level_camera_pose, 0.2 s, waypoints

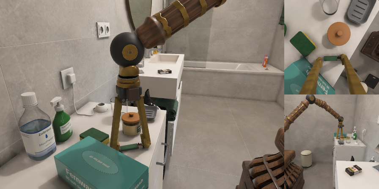R -41 384 501, 0 100 0, 93 0 37, 89. Camera 367, 0 37 93, 100 0 0
R490596375500600500593500537089

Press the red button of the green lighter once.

R489596377500600500588500548089
